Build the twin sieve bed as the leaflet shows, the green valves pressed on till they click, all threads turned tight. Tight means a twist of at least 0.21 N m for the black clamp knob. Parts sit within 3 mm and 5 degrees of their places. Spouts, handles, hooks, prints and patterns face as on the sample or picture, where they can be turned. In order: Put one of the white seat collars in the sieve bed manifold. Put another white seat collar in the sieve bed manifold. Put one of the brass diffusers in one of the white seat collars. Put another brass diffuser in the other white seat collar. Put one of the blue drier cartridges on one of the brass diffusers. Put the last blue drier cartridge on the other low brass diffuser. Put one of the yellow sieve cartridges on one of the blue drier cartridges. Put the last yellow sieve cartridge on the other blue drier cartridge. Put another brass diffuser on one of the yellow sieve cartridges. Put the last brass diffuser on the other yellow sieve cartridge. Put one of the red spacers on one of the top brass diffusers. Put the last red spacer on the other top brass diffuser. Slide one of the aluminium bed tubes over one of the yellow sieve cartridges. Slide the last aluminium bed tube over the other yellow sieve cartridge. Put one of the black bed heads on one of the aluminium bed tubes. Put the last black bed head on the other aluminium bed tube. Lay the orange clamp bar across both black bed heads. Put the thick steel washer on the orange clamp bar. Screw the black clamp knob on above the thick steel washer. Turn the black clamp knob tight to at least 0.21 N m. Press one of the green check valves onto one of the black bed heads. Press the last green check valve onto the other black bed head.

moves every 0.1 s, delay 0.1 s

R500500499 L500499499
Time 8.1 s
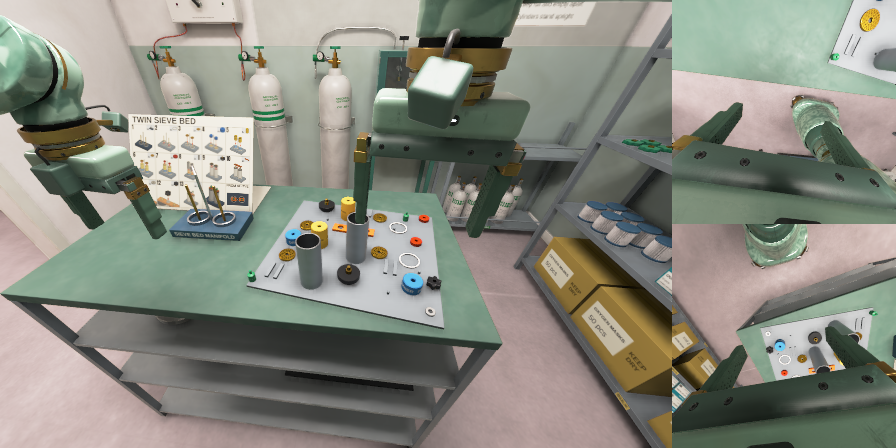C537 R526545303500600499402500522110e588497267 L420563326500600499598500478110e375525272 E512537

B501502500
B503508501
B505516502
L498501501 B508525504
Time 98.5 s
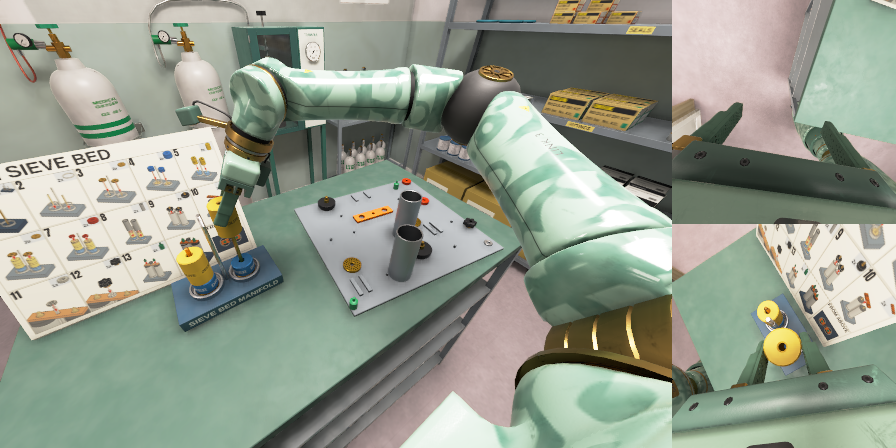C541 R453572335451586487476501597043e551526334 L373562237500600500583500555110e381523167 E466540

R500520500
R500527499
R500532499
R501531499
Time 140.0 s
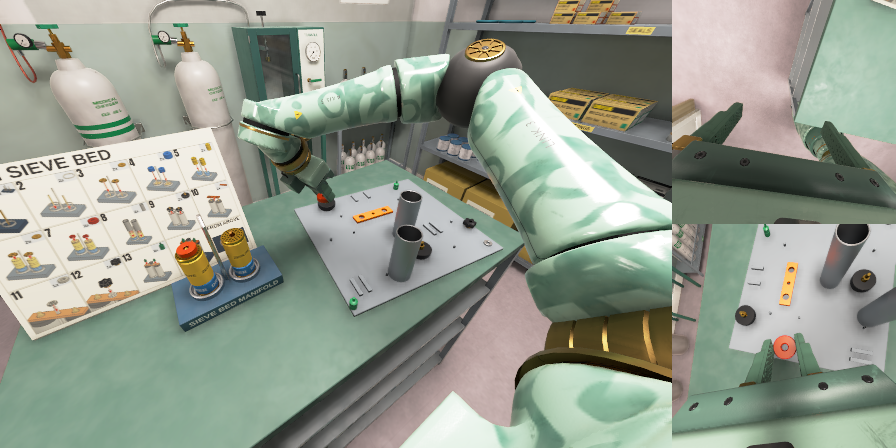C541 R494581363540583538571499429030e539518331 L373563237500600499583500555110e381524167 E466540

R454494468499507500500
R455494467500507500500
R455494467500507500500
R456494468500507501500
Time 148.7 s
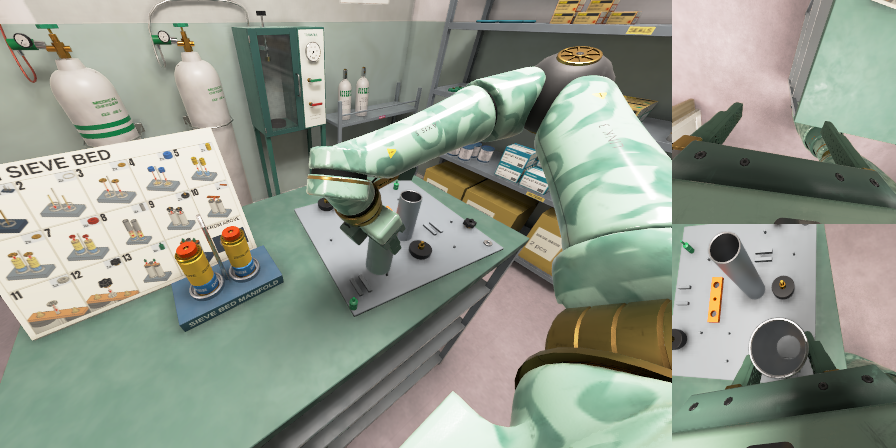C541 R523585332541585533564499423052e567518331 L373563237500600499583500555110e381524167 E466540

R448479484500490500500
R448480484500490501500
R448480484500490501500
R449479485500490500500
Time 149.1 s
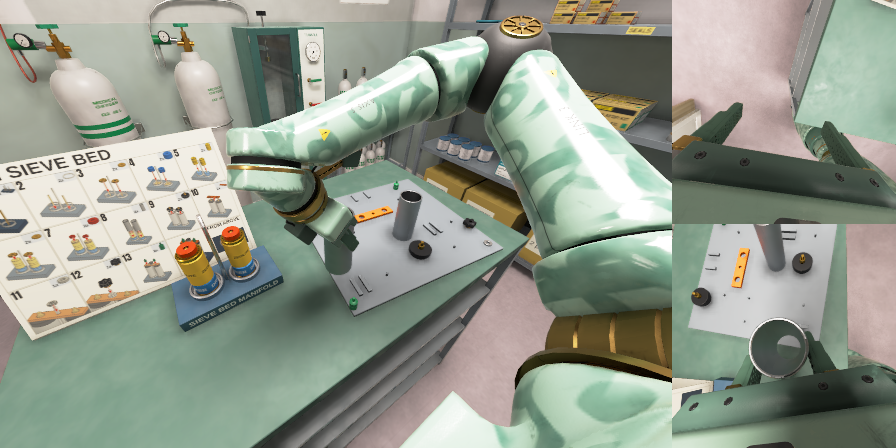C541 R501577326536585539574499433052e547512330 L373563237500600499583500555110e381524167 E466540

R449479485500489500500
R448479485500489501500
R448479485500490501500
R447479486500490501500
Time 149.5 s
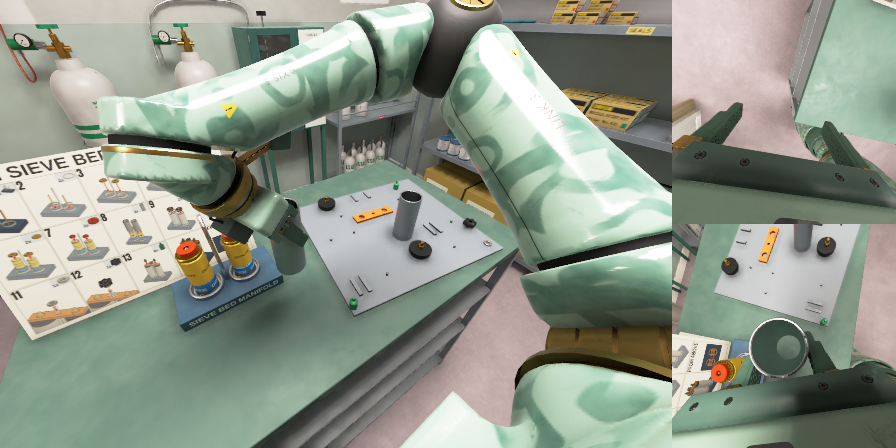C541 R480568321531585543583498444052e528506322 L373563237500600499583500555110e381524167 E466540

R446481489500489501500
R445482493500488501500
R444486500501488501500
R445489507501488501500
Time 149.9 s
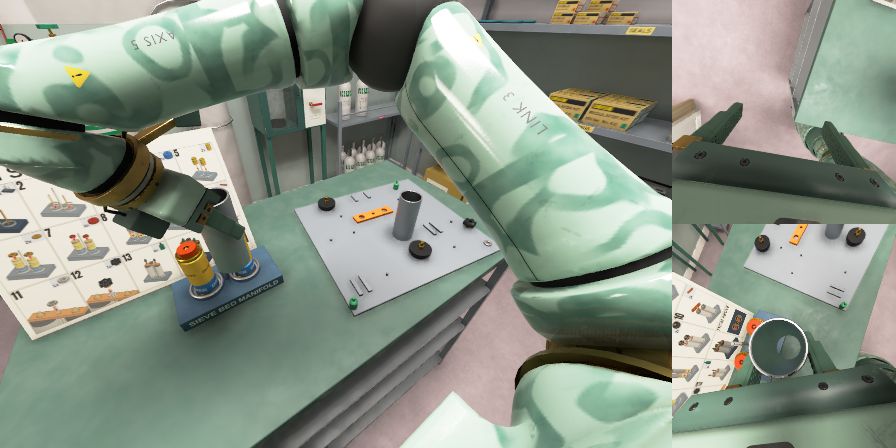C541 R457561318523585547591499458052e512504312 L373563237500600499583500555110e381524167 E466540

R451495515501488501500
R460499521501490501500
R473501520501493501500
R485501515501495500500
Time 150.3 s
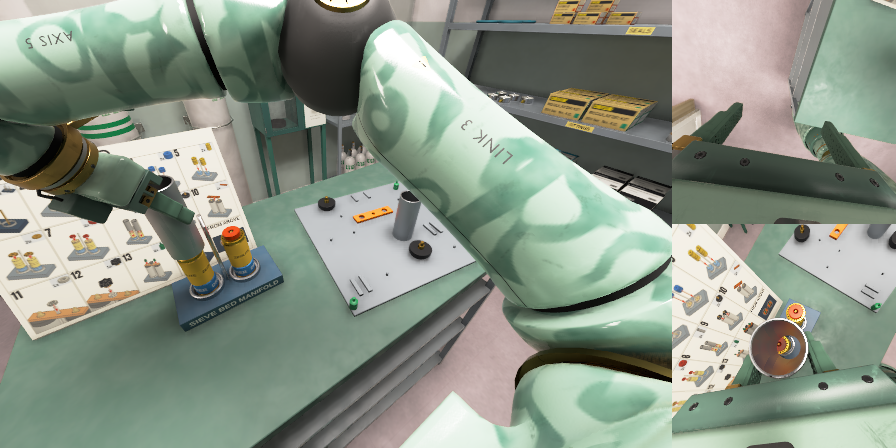C541 R440561325516585550596499471052e502508305 L373563237500600499583500555110e381524167 E466540

R494501508
hold
R501499501500500501500
R501499501
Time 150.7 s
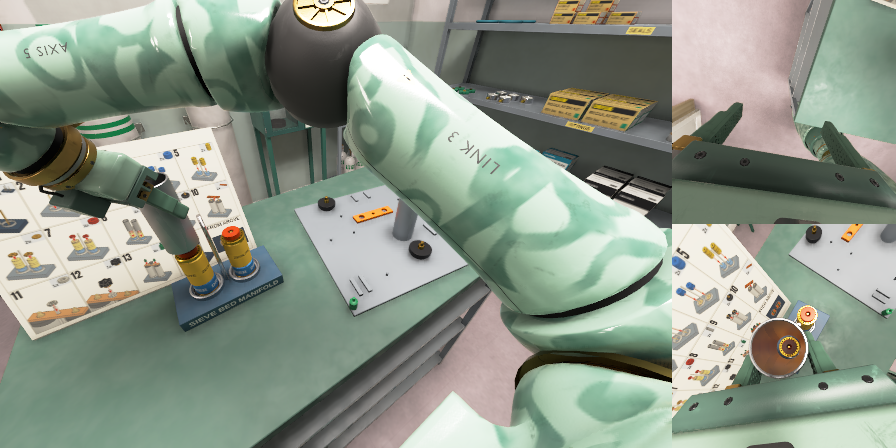C541 R438561327515585551596499473052e502509305 L373563237500600500583500555110e381524167 E466540

hold
hold
R500505499
R501511499
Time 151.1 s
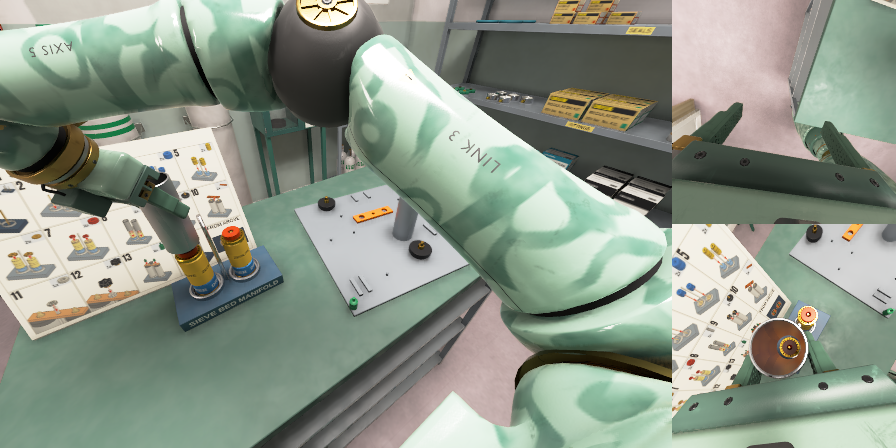C541 R438562327515585551596499473052e502510306 L373563237500600500583500555110e381524167 E466540

R501514500500500499500
R501513500
R500512499
R501515499
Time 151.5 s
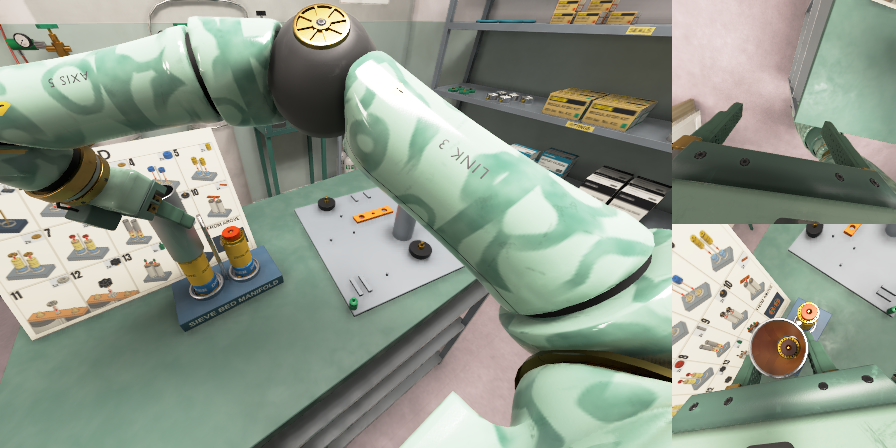C541 R438568327516585551596498473052e501513307 L373563237501600500583500555110e381524167 E466540

R501523499
R501532500
R500537499
R500537499
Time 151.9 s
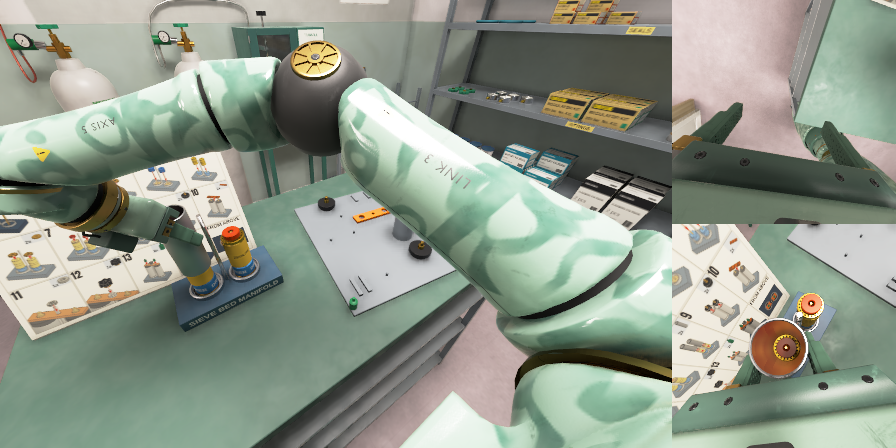C541 R438580327516585551596498473052e500520310 L373563237500600500583500555110e381524167 E466540

R500530499
R501522499
R501515499
R501510499
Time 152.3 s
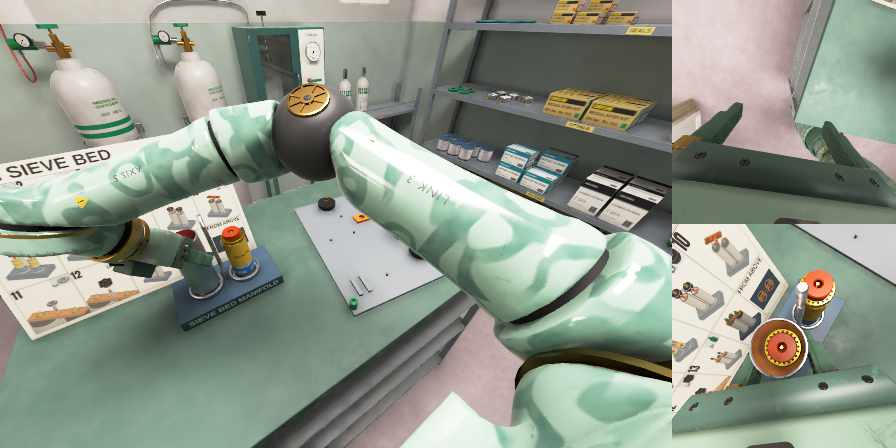C541 R438591327515585551596498473052e499526311 L373563237500600500583500555110e381524167 E466540

hold
R500500500
hold
hold
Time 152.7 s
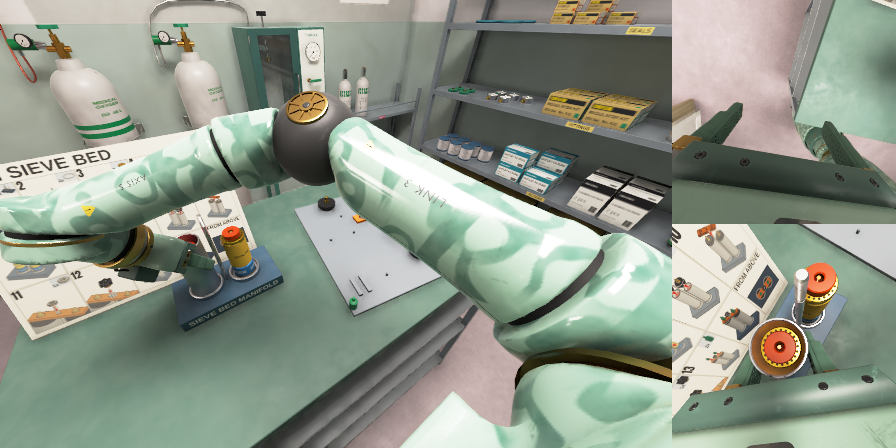C541 R438592327515585551596498473052e498527311 L373563237500600500583500555110e381524167 E466540

R500500500500500500510
hold
hold
hold
R501498500
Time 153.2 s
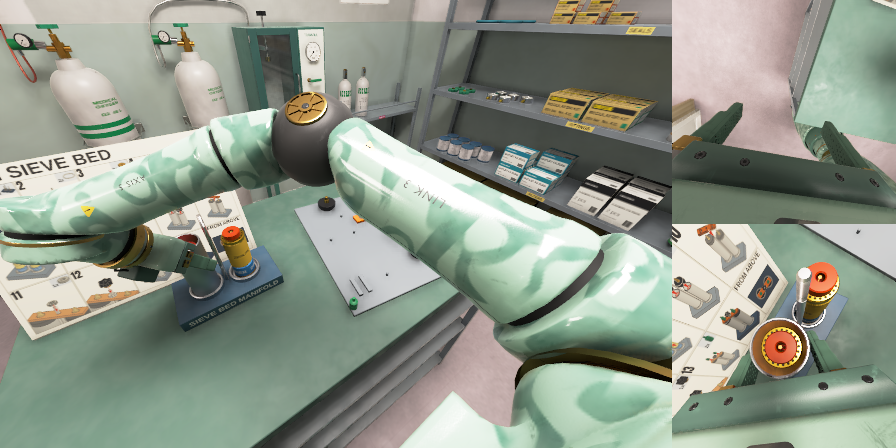C541 R438592327516585551596498473062e498527311 L373563237501600500583500555110e381524167 E466540

R501493500
R500484500500498500500
R500469500500496500500
R500456500500495501500e509476500
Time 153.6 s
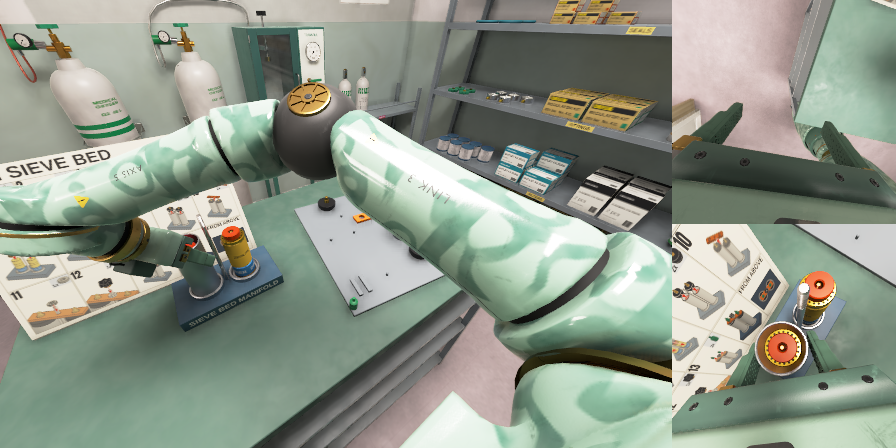C541 R438586327514585551597498476062e500523311 L373563237501600500583500555110e381524167 E466540

R503449501500494501500
R507448503500492500500
R517453507500489499500
R528463512500487500510
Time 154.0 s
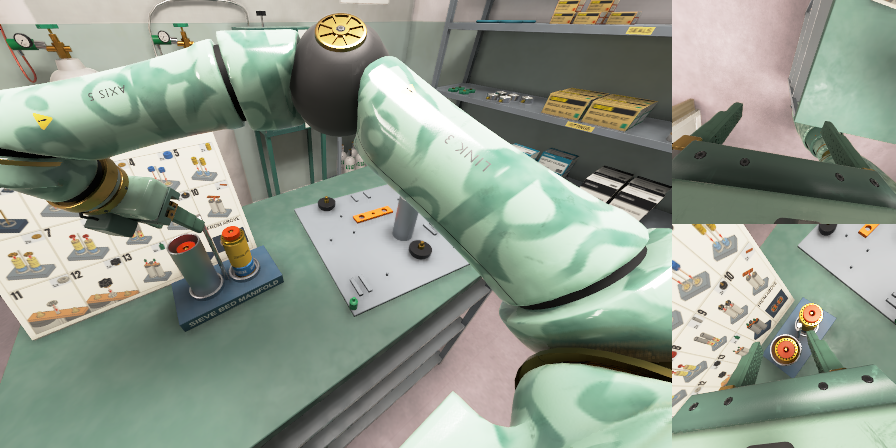C541 R441565329507585552599499488062e508510312 L373563237501600500583500555110e381524167 E466540

R539479518500486500500
R546493521500486500500
R549504521500486500500
R550509520500487500500
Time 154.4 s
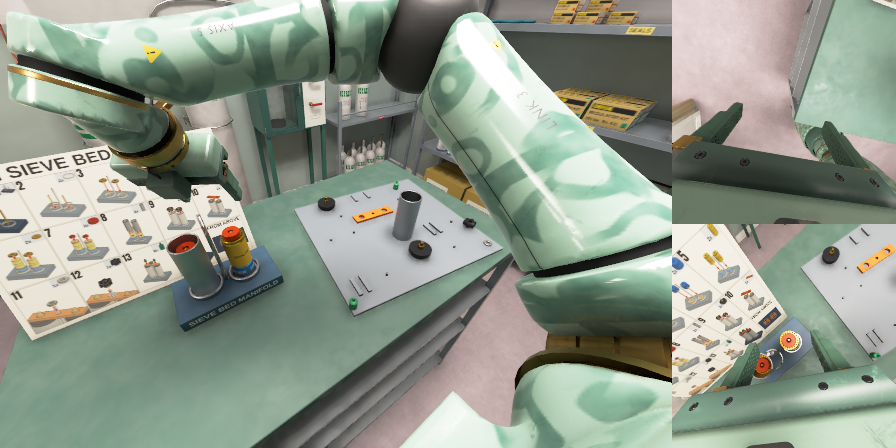C541 R459560336496585553600500509072e531506323 L373563237501600500583500555110e381524167 E466540

R550512520500487499500
R549512521500488499500
R549512520499488500500
R549512520499487500500
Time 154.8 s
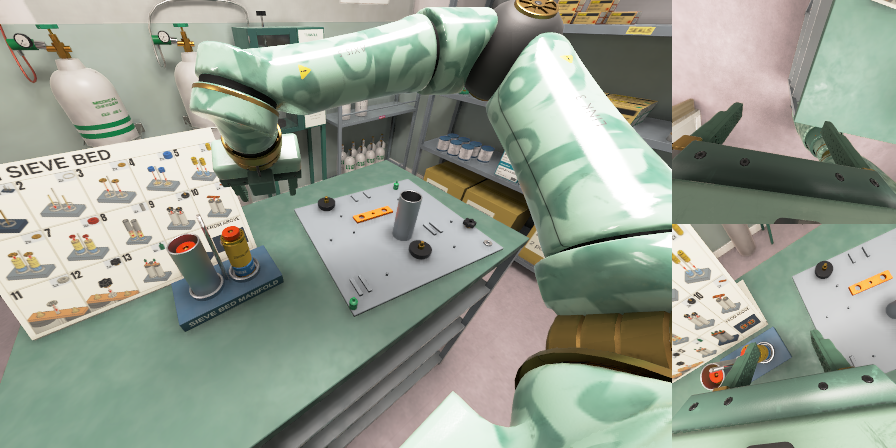C541 R479565344486585550596500527072e558511329 L373563237501600500583500555110e381524167 E466540

R549512520500487499500
R549511520500488499500
R549510520500488500500
R549510520500487500500
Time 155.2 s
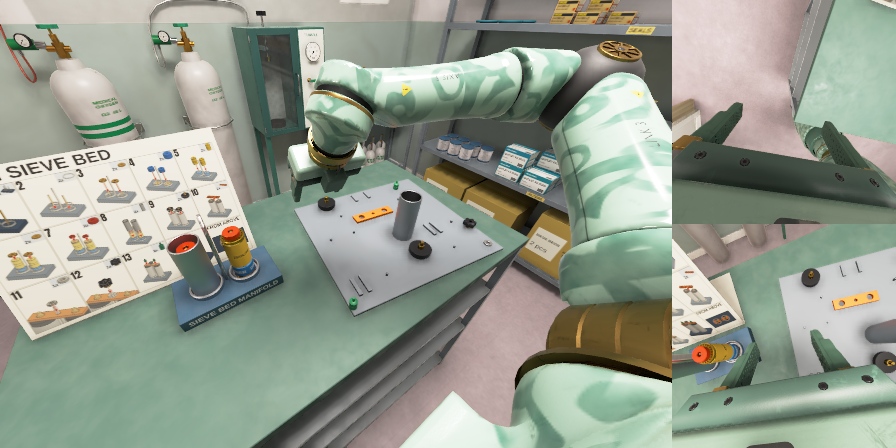C541 R502571352475585546588500547072e585522327 L373563237501600500583500555110e381524167 E466540

R550510520500487500500
R550509520500487500500
R549509520500487500500
R549509519500488499500
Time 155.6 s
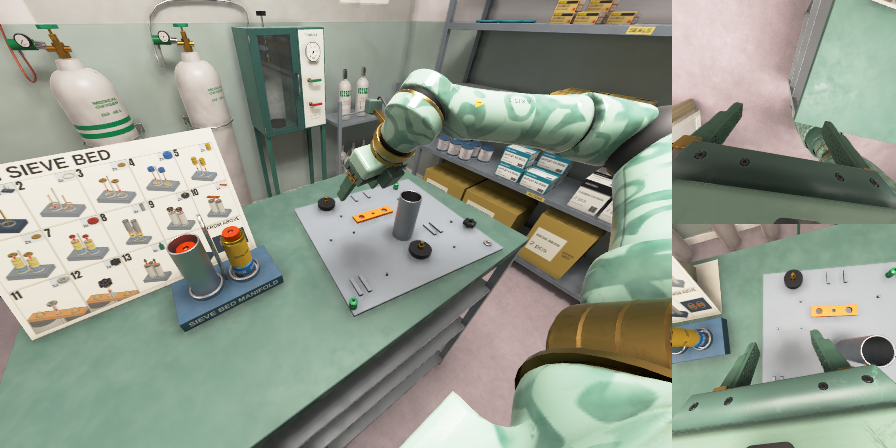C541 R520574359467585541579501561072e606535315 L373563237501600500583500555110e381524167 E466540

R549509520500488499500
R549509520500487500500
R545508518501488500500
R539507515501490500500
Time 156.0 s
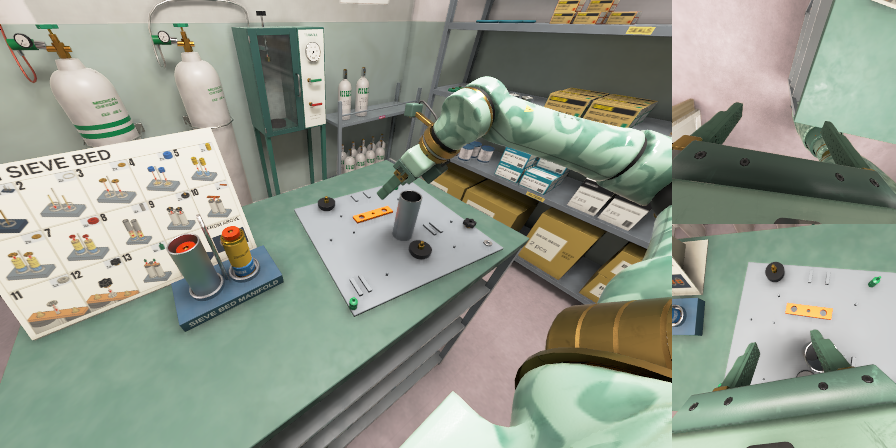C541 R540578367460585535567501574072e617544304 L373562237501600500583500555110e381524167 E466540

R527505510500493499500
R516503506500496499500
R507501503500498499500
R503500501500499500500
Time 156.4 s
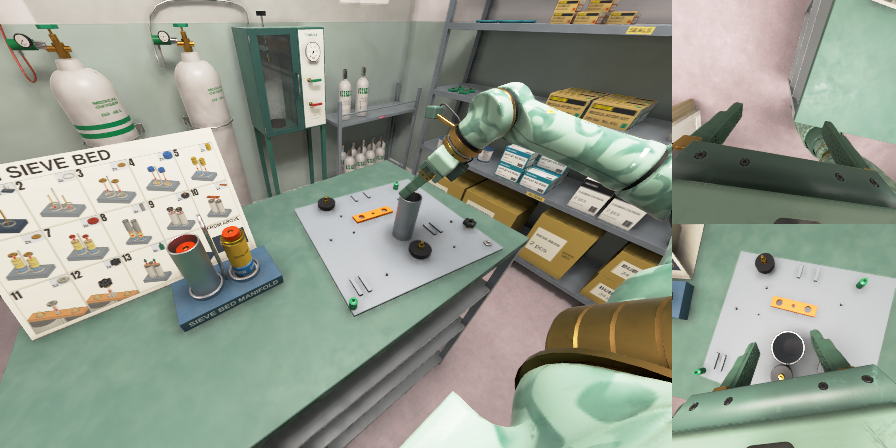C541 R549580370459585532561500579072e619546301 L373563237500600500583500555110e381524167 E466540

hold
hold
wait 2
R499500499
hold
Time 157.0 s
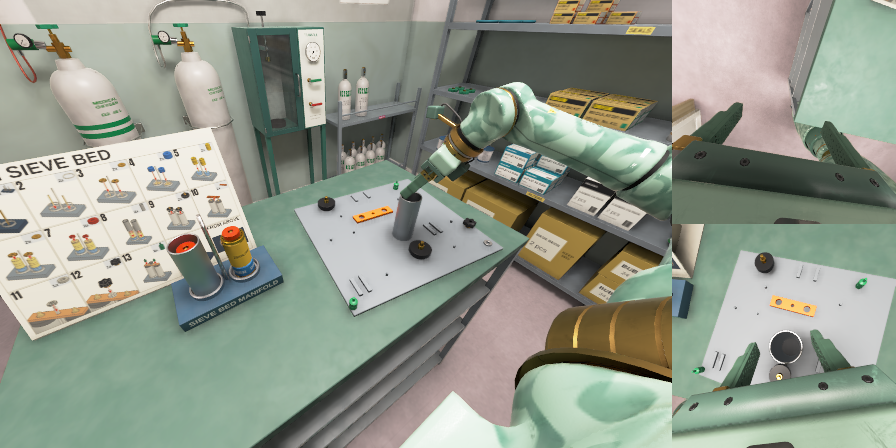C541 R549580370458585531561501579072e619546301 L373563237500600500583500555110e381524167 E466540

hold
hold
R500506499e499505499
R500514499
R500523500
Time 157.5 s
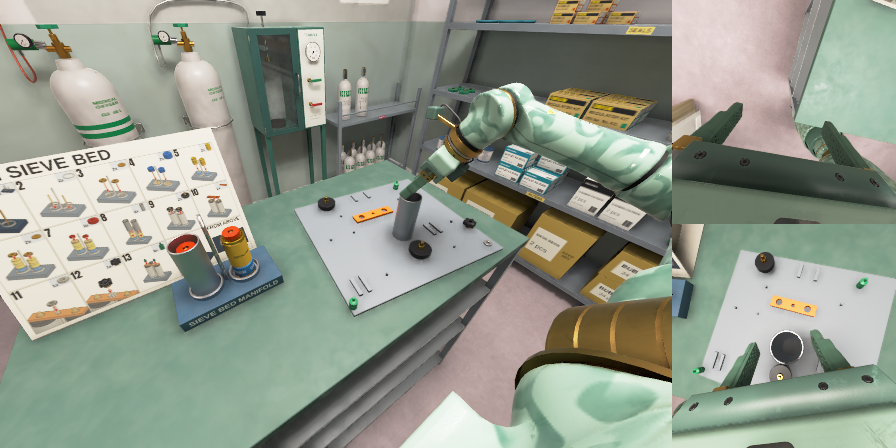C541 R548581370458585531561501579072e619547300 L373562237500600500583500555110e381524167 E466540

R500530500
R501532499
R501529499
R500521499
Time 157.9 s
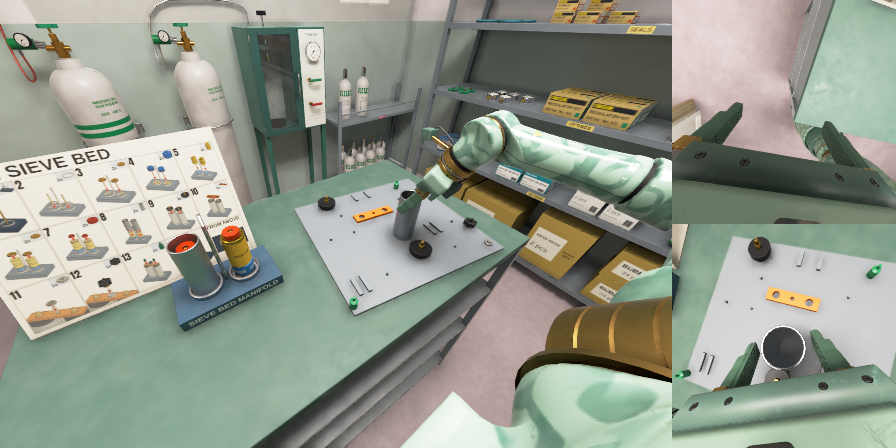C541 R549594370458585531561501579072e620548299 L373562237500600500583500555110e381523167 E466540

R500513500
R500506500
hold
hold
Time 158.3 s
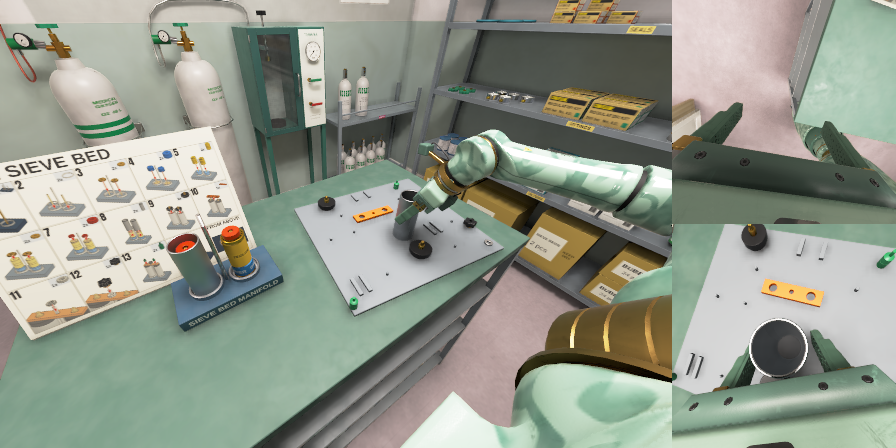C541 R548599370458585531561501579072e620548299 L373562237500600500583500555110e381523167 E466540

R500499499500500500460
R500499500500500500460
R500499500500500500460
R500499500500500500490
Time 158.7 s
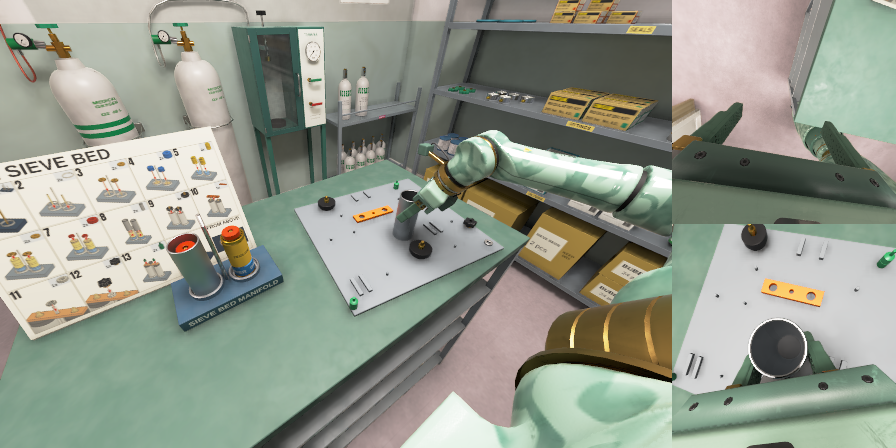C541 R548599370458585531561501579052e620548299 L373562237500600500583500555110e381523167 E466540

R501499499500500500490
R501499499500500500490
hold
R500499500
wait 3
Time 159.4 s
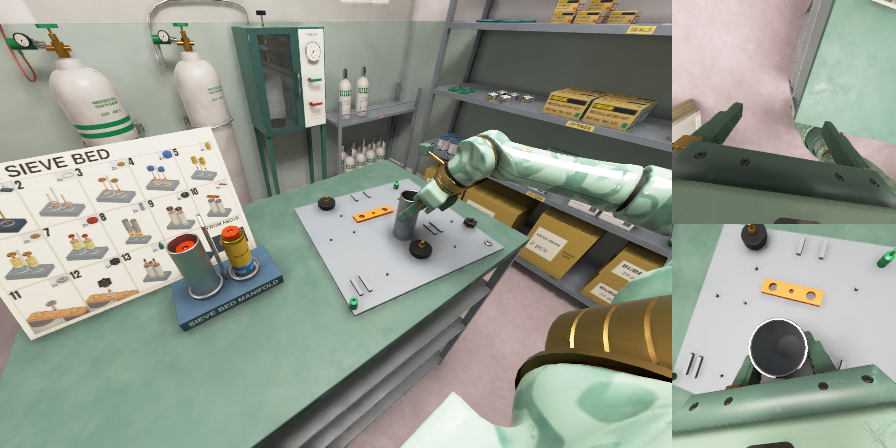C541 R549599369458585531561501579052e620548299 L373562237500600500583500555110e381523167 E466540

R500493500
R498486499
R490480496501499500500
R480477492500497500500
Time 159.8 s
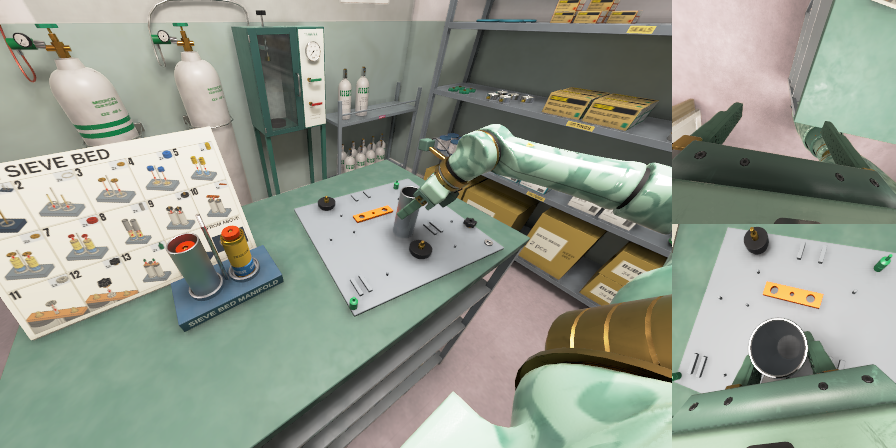C541 R547594369458585531561501579052e620547300 L373562237500600500583500555110e381523167 E466540

R467476488500495500500
R458477485500494500500
R453478484500493500500
R453477483500493500500e479480525
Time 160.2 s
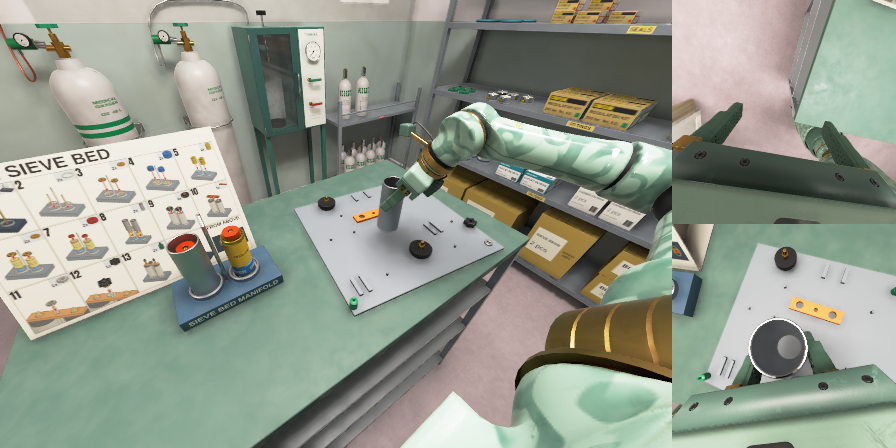C541 R531585364456585528554500584052e614542308 L373562237500600499583500555110e381523167 E466540

R453477483500493500500e476476523 Le501498499
R453477482500492501500e474475522
R453478483500492501500e471475521
R452478483500493501500e469476520
